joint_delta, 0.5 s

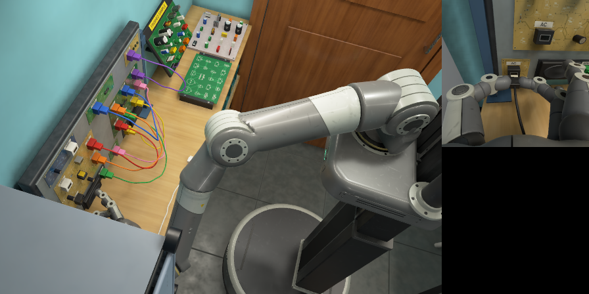R joints -27 96 24 71 60 -97 91, 719 361 916, 98 -7 -17, -7 -100 1, 11, tips 0 -19 157, 30 95 176, 0 15 160, -30 96 176. Torso joints 992. Base. Camera 342 651 1946, 8 -56 -83, -95 -31 11

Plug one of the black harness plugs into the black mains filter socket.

R498507495474490522483489t500521487i500500500m500468478r500501499 B500500500
